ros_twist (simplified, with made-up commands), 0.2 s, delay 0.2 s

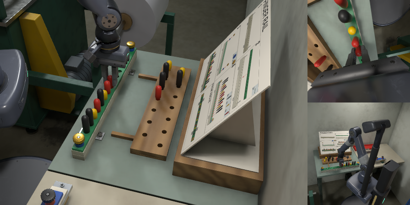R 423 40 68, 0 -1 -100, -92 40 0, 17. Base. Camera 390 -804 745, 15 72 -67, 99 -16 4

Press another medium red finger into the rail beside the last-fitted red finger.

twist: {linear: {x: 0.003, y: 0.000, z: 0.033}, angular: {x: 0.00, y: 0.00, z: 0.00}}
gripper: {position: 0.008}
cmd_vel: {linear: {x: 0.000, y: 0.000}, angular: {z: 0.00}}
